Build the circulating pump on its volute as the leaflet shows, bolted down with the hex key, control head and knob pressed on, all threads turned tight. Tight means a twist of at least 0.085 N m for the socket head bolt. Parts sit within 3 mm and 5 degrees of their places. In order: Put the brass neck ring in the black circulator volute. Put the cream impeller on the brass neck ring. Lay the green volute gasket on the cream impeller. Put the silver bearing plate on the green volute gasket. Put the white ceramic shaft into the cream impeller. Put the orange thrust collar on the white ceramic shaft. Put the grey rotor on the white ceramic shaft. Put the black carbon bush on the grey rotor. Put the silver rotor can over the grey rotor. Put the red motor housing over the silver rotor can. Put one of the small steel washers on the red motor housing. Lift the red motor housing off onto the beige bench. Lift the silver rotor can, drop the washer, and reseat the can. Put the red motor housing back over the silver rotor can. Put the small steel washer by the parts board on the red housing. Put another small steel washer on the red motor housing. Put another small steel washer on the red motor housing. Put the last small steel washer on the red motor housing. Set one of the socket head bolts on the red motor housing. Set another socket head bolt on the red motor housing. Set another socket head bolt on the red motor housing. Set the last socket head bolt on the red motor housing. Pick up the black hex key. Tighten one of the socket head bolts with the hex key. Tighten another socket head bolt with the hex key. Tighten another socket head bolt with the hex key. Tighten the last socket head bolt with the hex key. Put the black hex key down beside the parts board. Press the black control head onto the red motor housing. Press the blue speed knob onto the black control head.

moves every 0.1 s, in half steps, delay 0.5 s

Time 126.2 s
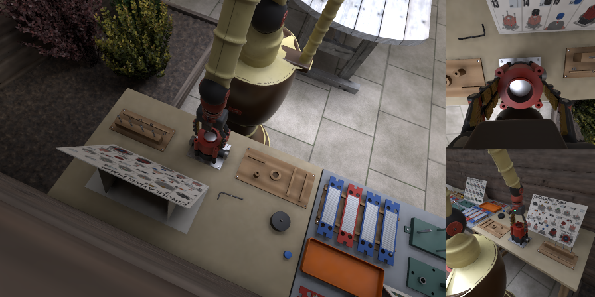C565 R508705358500600500408500539092e532547408

R499490503
hold
hold
hold
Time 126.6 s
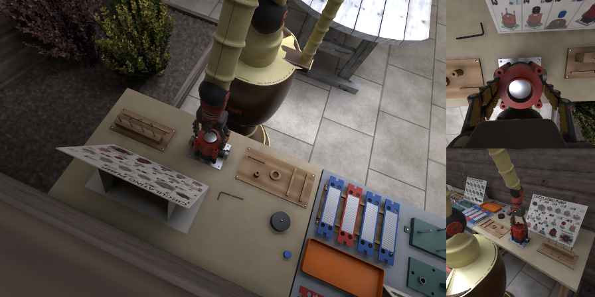C565 R507708358500600500408500539092e531548407

hold
hold
R501498502500500500511
hold
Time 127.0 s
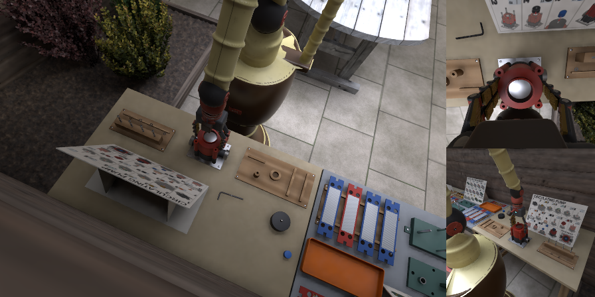C565 R507708358500600500408500539092e531548407

hold
hold
hold
hold
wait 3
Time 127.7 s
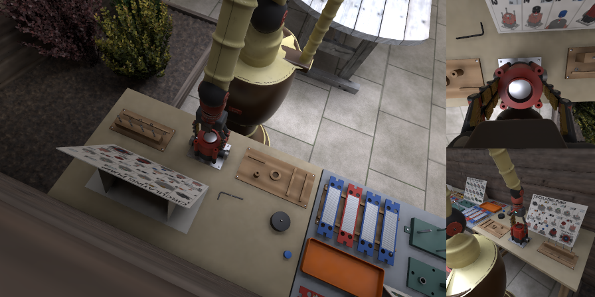C565 R507708358500600500408500539093e531549406

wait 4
R499480503
R499460503
R495436503500502500500
R489426508500508500500
R460438519500528500500
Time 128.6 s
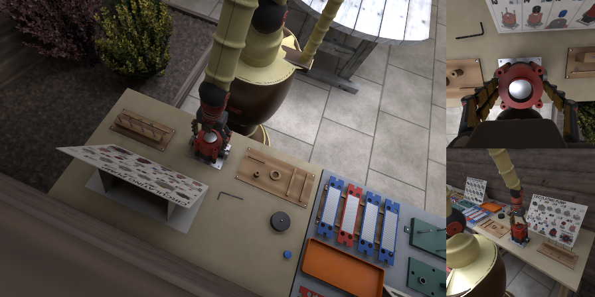C565 R508708358500600500408500539103e531549406

R431464532499552498460
R403494540501570497460
R393516545502578499460
R389532547503580501500
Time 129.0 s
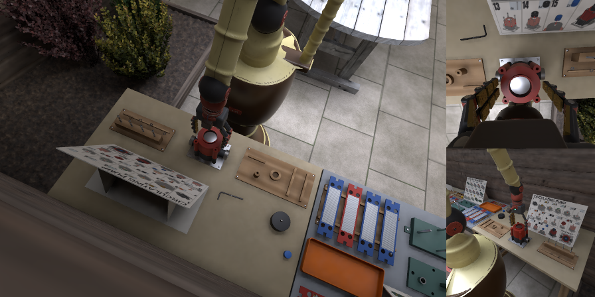C565 R507701358500600500408500539103e534545411

R390542549502580504460
R391552551502580504460
R394558551502580504460
R396566548501576502460
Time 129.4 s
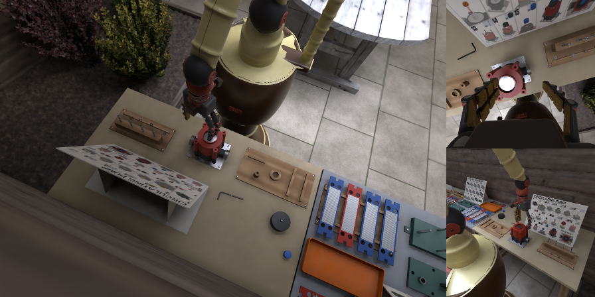C565 R495693363501600499425501567102e531542418

R403572544501572502460
R419570536502560504466
R440562527500546504500
R465544519500530504500
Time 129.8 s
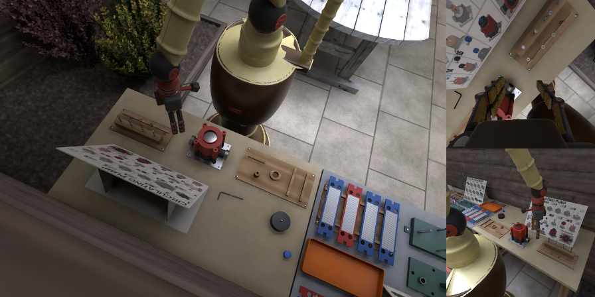C565 R472701372502600500474501597072e517548415

R481528512500518504500
R494512506
R499504503501502502500
hold
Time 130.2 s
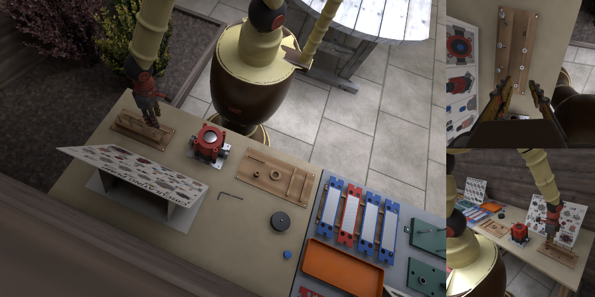C565 R452716381502600500524500597036e499559413

R503498501
hold
hold
hold
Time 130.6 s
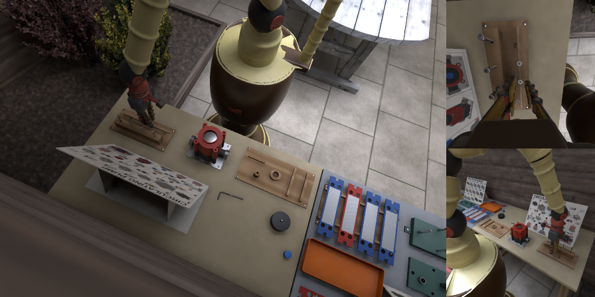C565 R446723383500600500539500592020e493564412

hold
R504496500
hold
R504496500
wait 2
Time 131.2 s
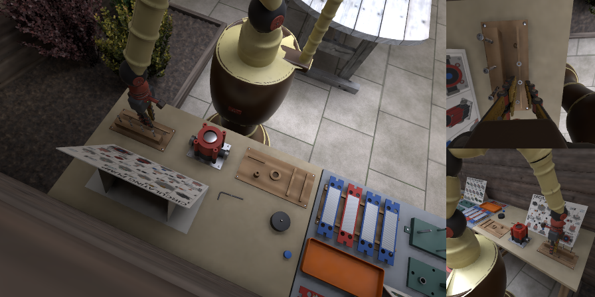C565 R446723383500600500539500592020e493564412

hold
hold
hold
hold
R503508501
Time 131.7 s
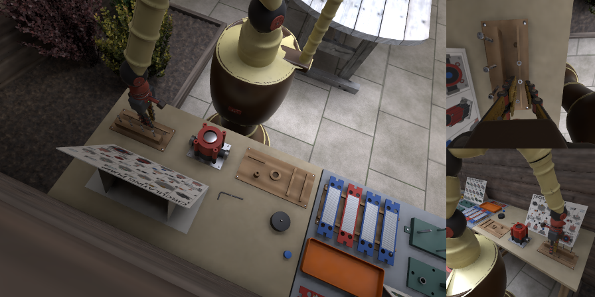C565 R447723383500600500539500592020e493564411

R501520502
R501526502
R500518500
R502510499
hold
R503496501
R503494501500500500488
hold
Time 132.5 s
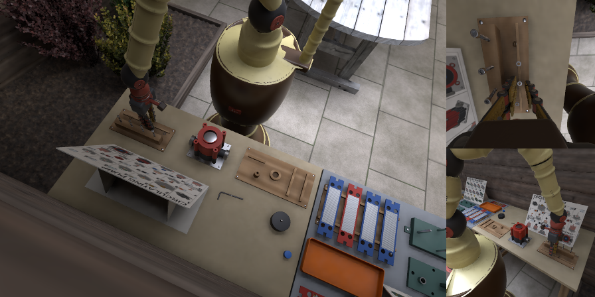C565 R447727383501600500539500592020e491566410

hold
hold
hold
hold
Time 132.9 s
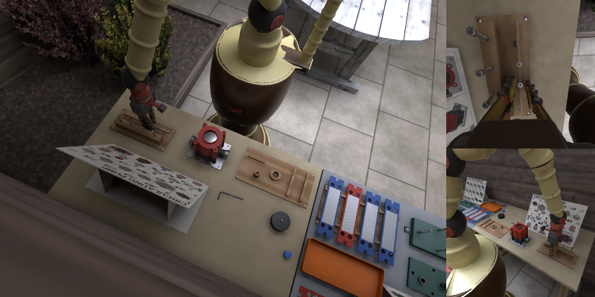C565 R447729383500600500539500592020e490568410

hold
R503498501500500500497
hold
hold
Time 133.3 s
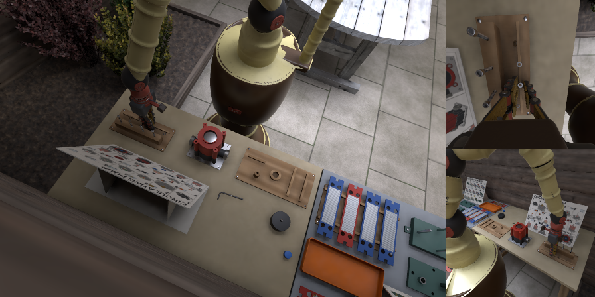C565 R447729383500600500539500592010e490567410

hold
hold
hold
hold
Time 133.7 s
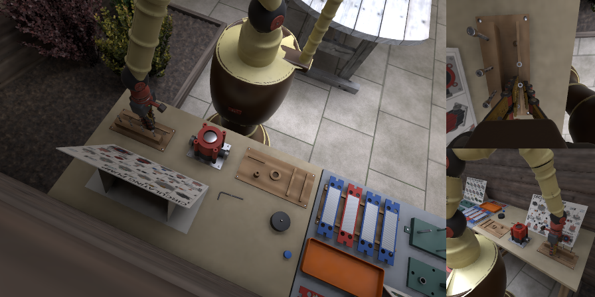C565 R447729383501600500539500592009e490568410

R503482501
R508464498498496501500
R525438487498482501500
R550424474500468500500
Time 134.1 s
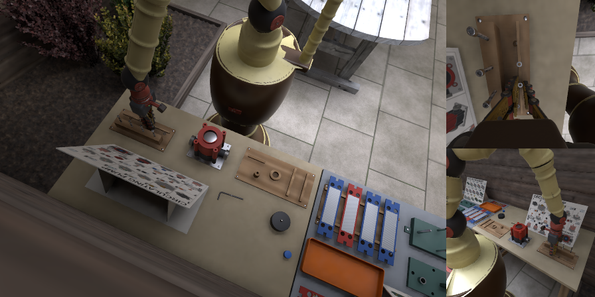C565 R447729383501600500539500592009e490568410

R571416463501454502500
R583418456500446500500
R591424450502440499500
R594430446501436497500
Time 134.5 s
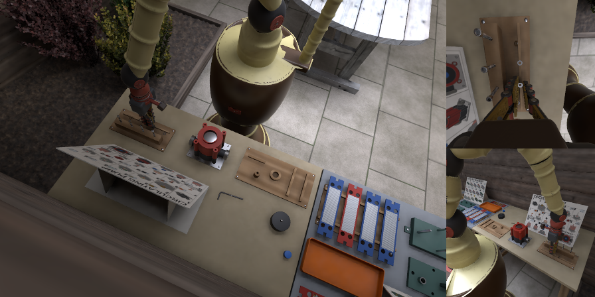C565 R448724383500600500537500593009e492565411

R600440445501432497500
R601446442499432498500
R604458440499430498500
R607468441501428497500
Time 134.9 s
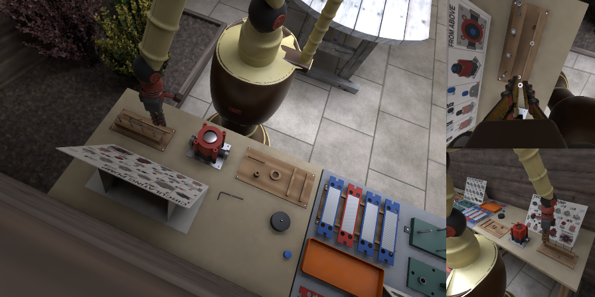C565 R462708374499600500504500600009e507554412

R607482441501426497500
R604494440499428498500
R591506450498438496500
R573512462500452496500
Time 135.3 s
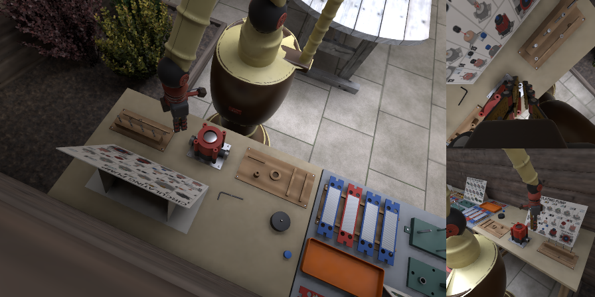C565 R482696362499600500457500590009e523546414

R548514475500466496500
R528510485498480496500
R512504496497490499500
hold
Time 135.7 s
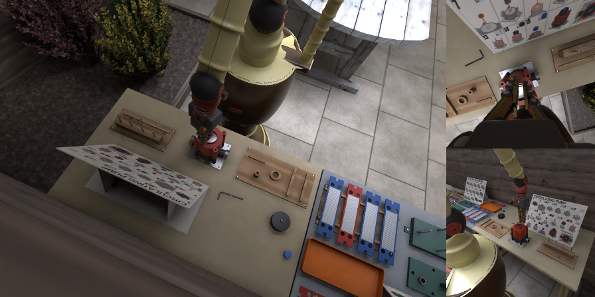C565 R504693350498600500418498558009e533544412

R499498503499500498500
hold
hold
hold
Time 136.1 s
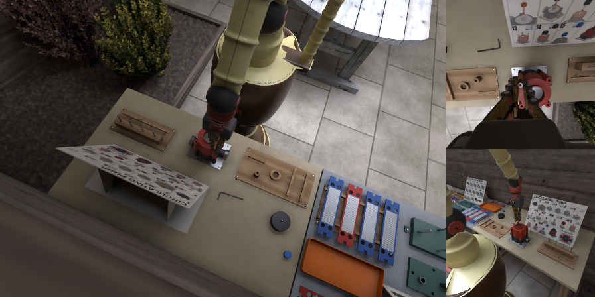C565 R513696345500600500408500539009e536545407

hold
hold
R496496505
hold
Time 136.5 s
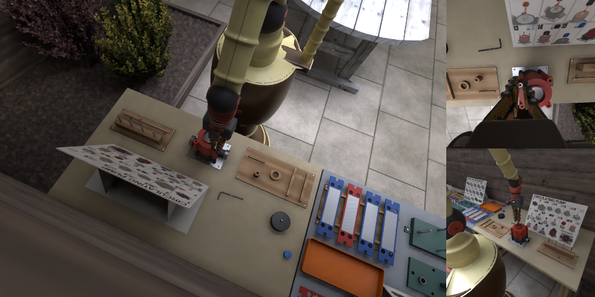C565 R513696345500600500408500539009e536545407

R497498504
hold
hold
hold
hold
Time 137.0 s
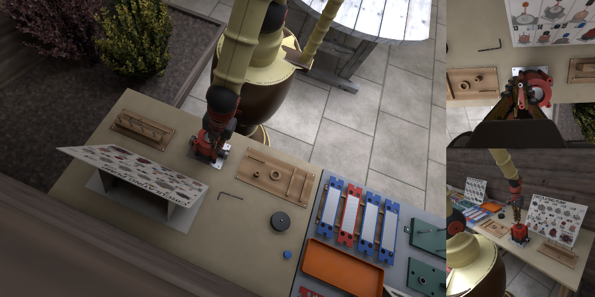C565 R513696345500600500408500539009e536545407

hold
R499498503
R499502503
R501504502
R502506504
R500506504
R500508504
R498506501
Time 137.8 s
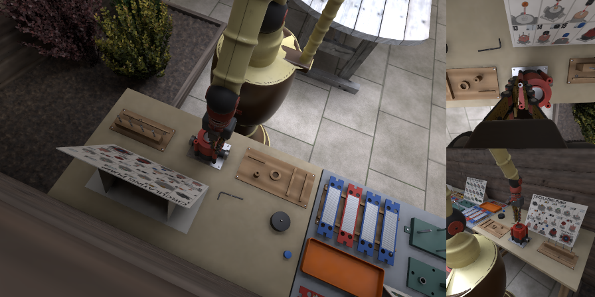C565 R513697345500600500408500539009e536545407

R498506501
R498506501
R499506503
R499496503
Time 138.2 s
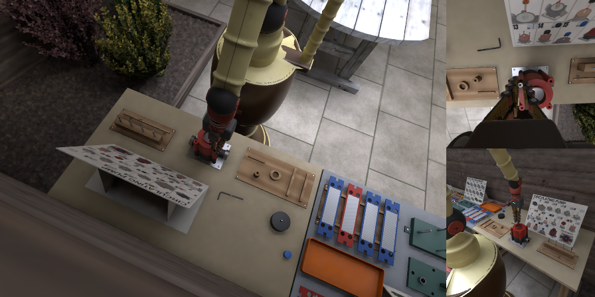C565 R513698345500600500408500539009e536546406

hold
R499498503
hold
hold
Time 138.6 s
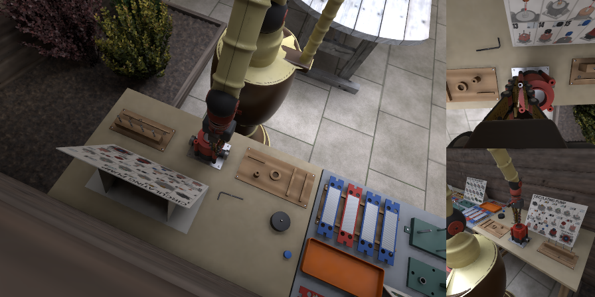C565 R513700345500600500408500539009e535547404

hold
R499498503500500500506
hold
hold
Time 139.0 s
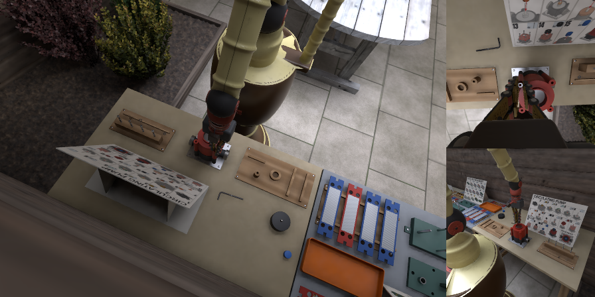C565 R513700345500600500408500539009e535547404

hold
hold
hold
hold
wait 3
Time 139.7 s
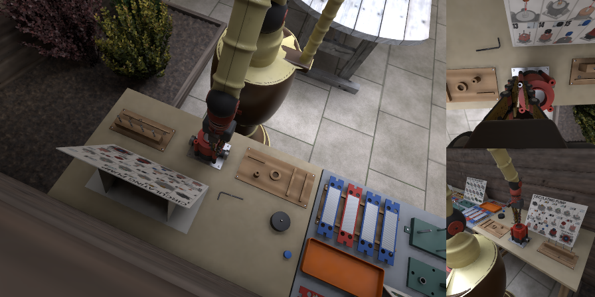C565 R513700345500600500408500539013e535547404

hold
R499486503
R500476504500498500500
R499474503499486498500
R497480504499470498535
R497486504499448498500
R497490504500432496500
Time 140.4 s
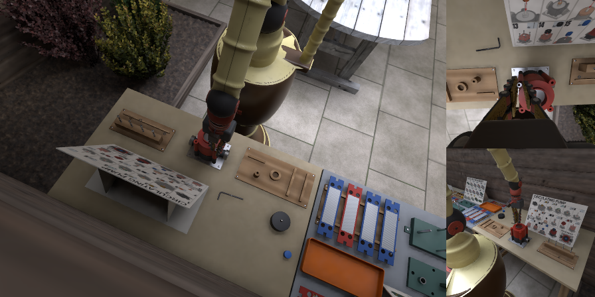C565 R513700345500600500408500539014e535547404

R497492504500422496500
R497494504500420496500
R498494505502418495500
R498496505502418495500
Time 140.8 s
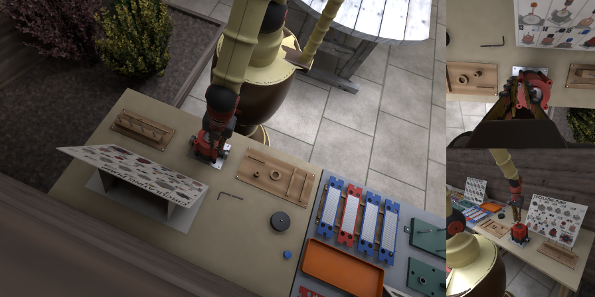C565 R513696345501600500403501525015e536545407

R497496504503418496500
R497496504503420496500
R497496504505420497500
R498498505505420497500
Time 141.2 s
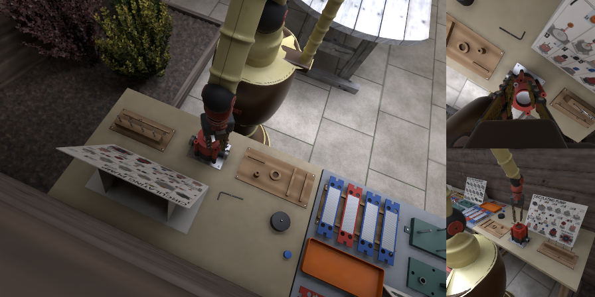C565 R513695345504600501405504469034e535545408

R498498505504418498500
R497496504504418500500
R497496504504420500500
R497498504504420500500
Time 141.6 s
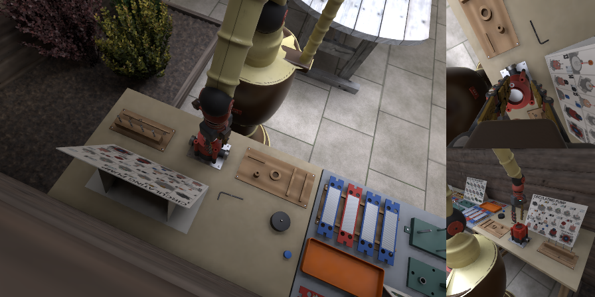C565 R512695346505600506438508422050e534546406

R498500505505420502500
R498500505505422502500
R497498504504432503500
R497498504502444504500
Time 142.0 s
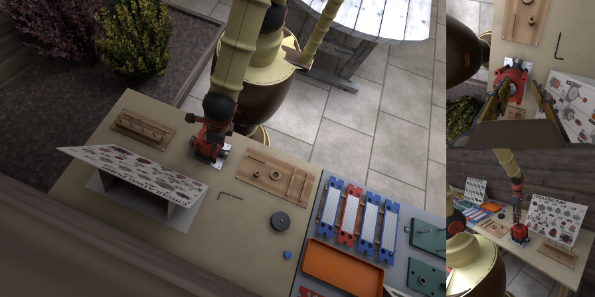C565 R512695346501599512492512401050e535546403

R497498504501462502500
R497498504501476502500
R496496502500488500500
hold
